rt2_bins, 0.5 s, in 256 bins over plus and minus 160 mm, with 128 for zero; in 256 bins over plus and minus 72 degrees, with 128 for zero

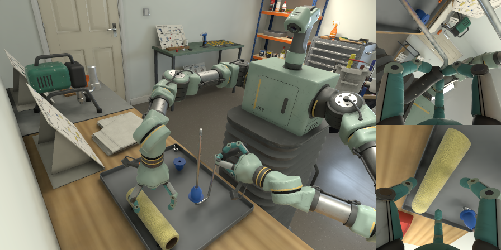R 617 -21 95, 0 0 -100, -100 1 0, 96, tips 0 -56 147, 48 28 147, -48 28 146. L 372 12 182, -1 -99 -14, 97 -4 24, 22, tips 0 17 128, 21 -10 132, -16 -6 131. Base. Camera 874 413 654, -57 -65 -50, -78 63 6

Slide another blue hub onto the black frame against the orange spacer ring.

0 128 128 101 128 128 128 83 128 128 128 128 128 128 128 128 128 128 128 128 128 128 128 241 128 128 128 128 128 128 128 128 128 128 128 128
